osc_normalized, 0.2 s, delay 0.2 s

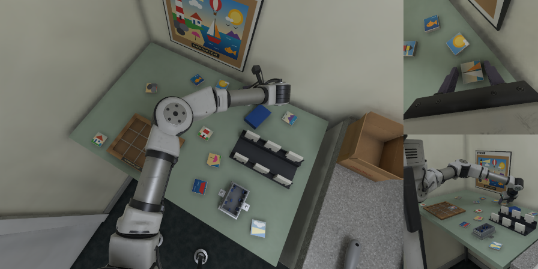R 910 -98 873, 38 54 -75, 82 -58 0, 60. Base. Camera 428 -94 1561, 34 12 -93, 31 -95 -1

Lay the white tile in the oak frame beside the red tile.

[0.000, 0.000, 0.000, 0.000, 0.000, 0.000, 0.35, 0.000, 0.000, 0.000]
